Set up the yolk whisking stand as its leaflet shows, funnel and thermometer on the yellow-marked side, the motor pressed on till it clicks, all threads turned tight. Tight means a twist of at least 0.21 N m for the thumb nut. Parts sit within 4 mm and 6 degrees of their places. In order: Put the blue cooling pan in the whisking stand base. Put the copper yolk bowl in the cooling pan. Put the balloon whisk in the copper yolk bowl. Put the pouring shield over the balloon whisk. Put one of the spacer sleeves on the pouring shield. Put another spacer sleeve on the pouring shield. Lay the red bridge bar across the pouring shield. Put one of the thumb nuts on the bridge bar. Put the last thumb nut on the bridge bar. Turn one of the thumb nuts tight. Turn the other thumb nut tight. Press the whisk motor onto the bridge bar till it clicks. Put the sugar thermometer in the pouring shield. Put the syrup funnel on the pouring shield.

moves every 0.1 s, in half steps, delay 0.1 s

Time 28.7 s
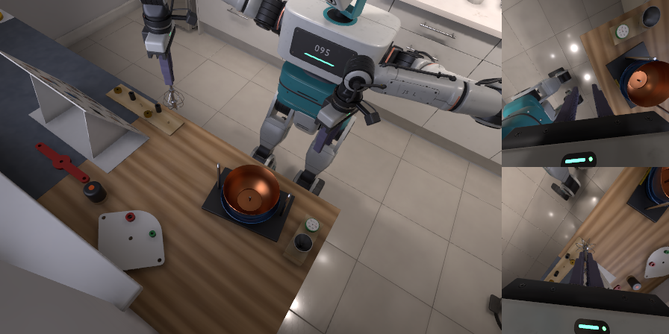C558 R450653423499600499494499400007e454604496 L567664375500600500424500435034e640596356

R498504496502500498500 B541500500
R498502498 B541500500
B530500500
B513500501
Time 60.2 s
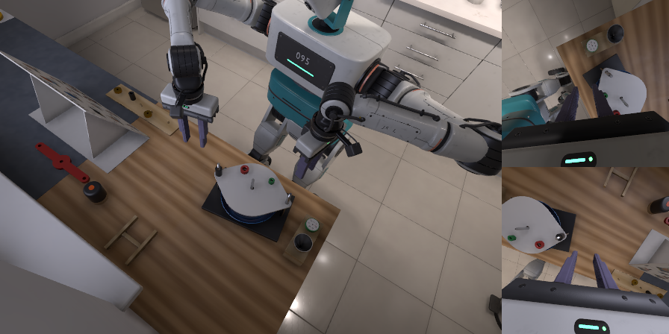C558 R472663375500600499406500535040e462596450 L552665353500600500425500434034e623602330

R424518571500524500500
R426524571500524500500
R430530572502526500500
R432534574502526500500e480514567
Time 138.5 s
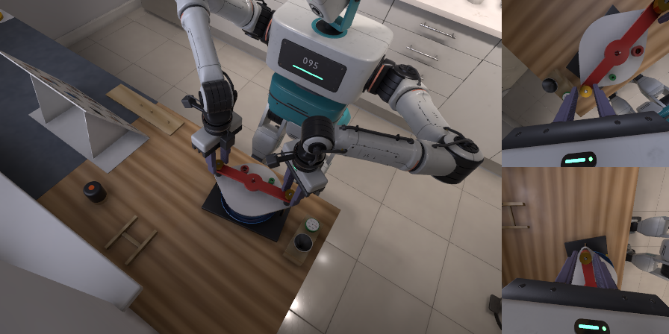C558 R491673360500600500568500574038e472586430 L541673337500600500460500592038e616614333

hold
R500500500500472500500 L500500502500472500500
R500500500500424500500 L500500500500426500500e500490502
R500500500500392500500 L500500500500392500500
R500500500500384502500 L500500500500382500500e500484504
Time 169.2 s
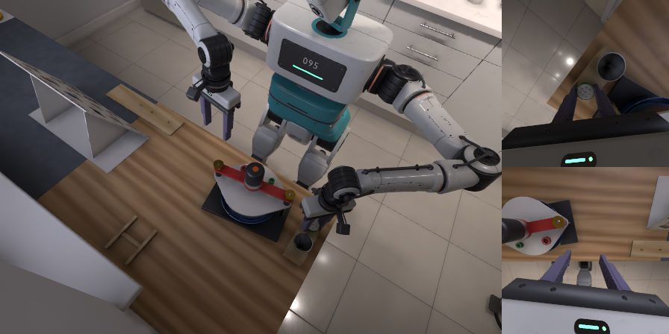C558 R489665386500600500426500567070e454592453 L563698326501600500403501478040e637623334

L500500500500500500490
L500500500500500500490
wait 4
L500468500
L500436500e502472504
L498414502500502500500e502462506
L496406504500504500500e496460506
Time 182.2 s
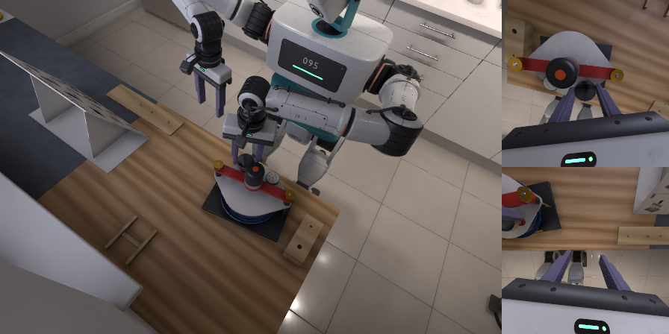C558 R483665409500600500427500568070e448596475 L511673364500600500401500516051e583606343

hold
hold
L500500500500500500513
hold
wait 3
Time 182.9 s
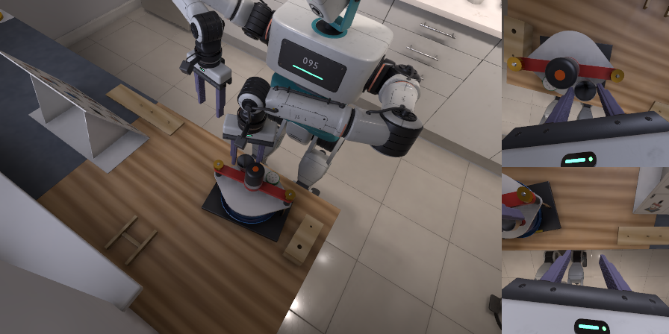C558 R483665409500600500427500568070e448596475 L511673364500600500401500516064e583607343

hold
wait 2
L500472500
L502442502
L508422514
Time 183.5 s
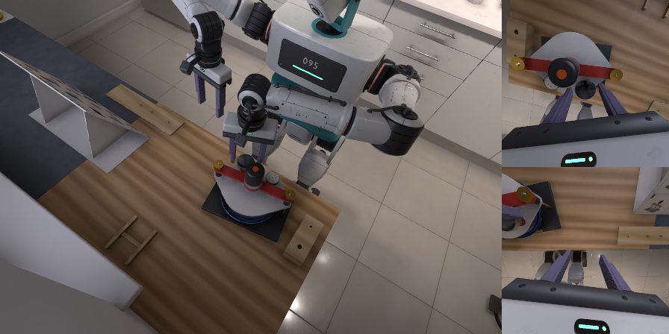C558 R483665408500600500427500568070e448596475 L511669364500600500401500516064e583606343

L515416526e507456516
L521418539e509450520
L526424549
L524442547
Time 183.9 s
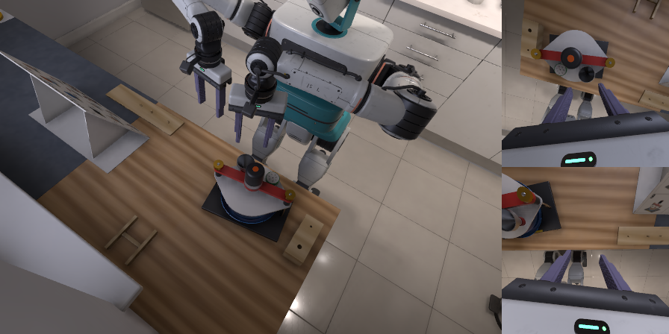C558 R483665409500600500427500568070e448596475 L515650372499600500401499516064e586595348

L521462539
L519482529
L515496520
L508500510
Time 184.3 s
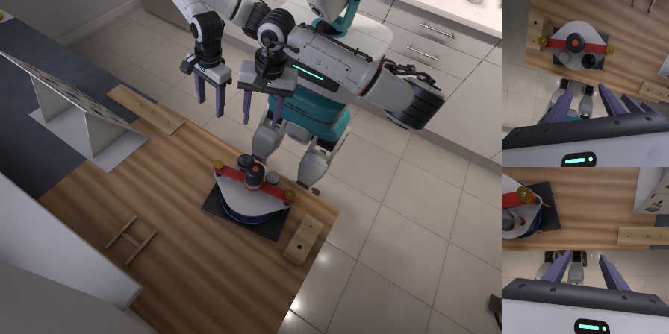C558 R483665409500600500427500568070e448596475 L519645378499600500401499516064e587592349

hold
hold
hold
hold
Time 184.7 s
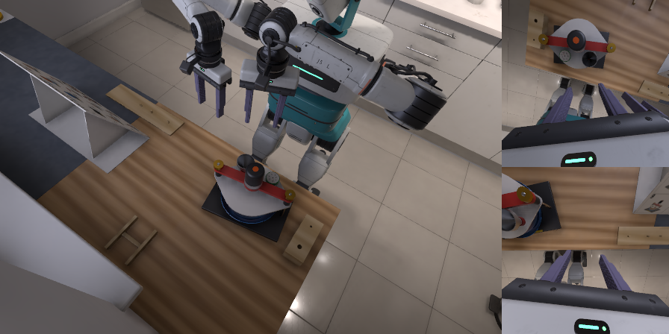C558 R483665409500600500427500568070e448596475 L520645379500600500401500516064e587592349

hold
hold
hold
hold
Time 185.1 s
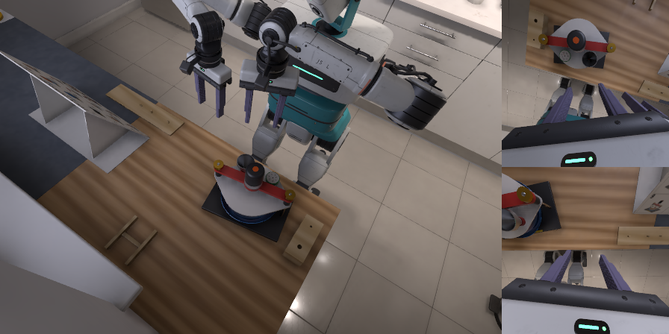C558 R483665409500600500427500568070e448596475 L519645379500600500401500516064e587592349

done
